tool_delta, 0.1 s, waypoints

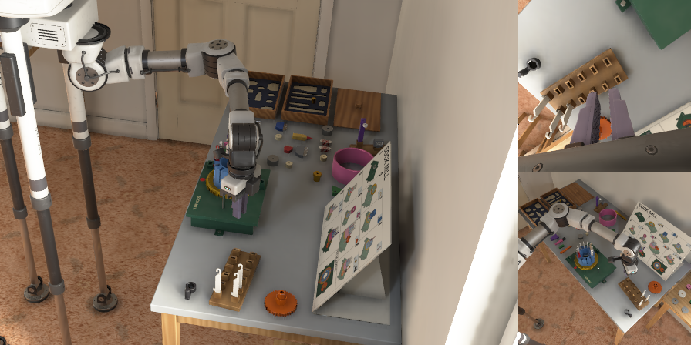R 8 1096 1319, 0 100 0, 56 0 83, 13. Base. Camera 1272, 3 59 80, 100 -5 0

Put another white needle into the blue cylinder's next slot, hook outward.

R463450512500499482501 B500500500
